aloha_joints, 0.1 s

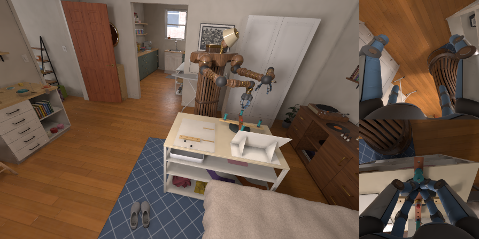R joints 13 90 -98 109 88 -82 90, 502 109 1006, 0 0 -100, 99 10 0, 11, tips 0 -14 178, 15 0 178, 1 16 178, -16 0 178. L joints 6 86 86 126 -90 -95 30, 251 665 1079, 0 0 -100, 95 -31 0, 195, tips 0 110 179, 110 0 179, 0 -110 179, -110 0 179. Torso joints 364. Base. Camera 1699 -1247 1790, -78 34 -53, 37 93 6
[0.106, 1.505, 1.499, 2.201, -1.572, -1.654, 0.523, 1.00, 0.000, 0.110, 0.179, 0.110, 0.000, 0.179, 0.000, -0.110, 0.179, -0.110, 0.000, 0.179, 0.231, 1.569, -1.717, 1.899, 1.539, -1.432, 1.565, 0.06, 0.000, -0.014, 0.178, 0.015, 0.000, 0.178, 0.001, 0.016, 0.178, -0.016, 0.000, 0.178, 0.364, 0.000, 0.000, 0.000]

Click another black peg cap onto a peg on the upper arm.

[0.106, 1.505, 1.499, 2.200, -1.572, -1.654, 0.523, 1.00, 0.000, 0.110, 0.179, 0.110, 0.000, 0.179, 0.000, -0.110, 0.179, -0.110, 0.000, 0.179, 0.225, 1.563, -1.722, 1.904, 1.531, -1.429, 1.577, 0.00, -0.001, 0.005, 0.166, -0.010, -0.001, 0.161, -0.001, -0.012, 0.160, 0.012, 0.001, 0.159, 0.364, 0.000, 0.000, 0.000]
